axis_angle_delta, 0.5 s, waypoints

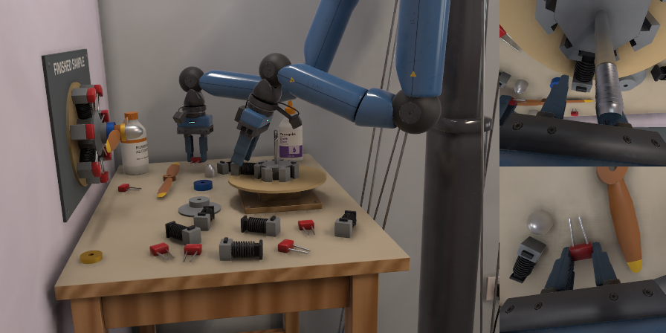R 521 -281 43, 0 0 -100, 95 -32 0, 30. L 416 -3 103, 37 -17 -91, 44 90 1, 42. Base. Camera 526 1234 396, -10 -96 -25, -99 11 -4

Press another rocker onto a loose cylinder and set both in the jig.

right position: 0.4 14.3 5.3; rotation: 0.00 0.01 1.00 33.3; gripper: 0.0
left position: 6.7 9.1 1.7; rotation: -0.08 0.05 -1.00 2.3; gripper: 4.4
